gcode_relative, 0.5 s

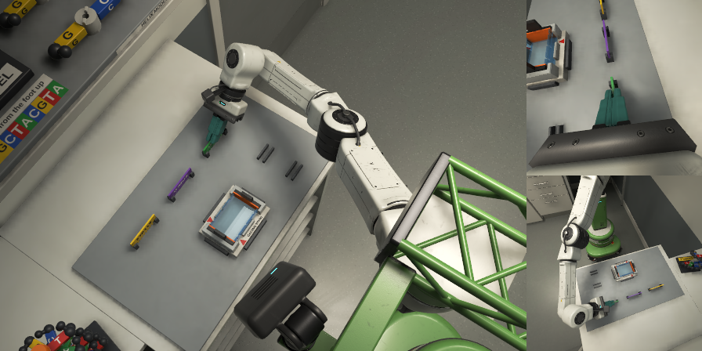R 897 -152 57, 0 68 -73, 100 0 0, 3. Base. Camera 439 283 1303, 21 -31 -93, -83 -55 -1

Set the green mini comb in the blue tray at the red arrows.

G91 G1 X-8.2 Y8.8 Z50.5 A-0.3 B-0.3 C-4.3 S0.2
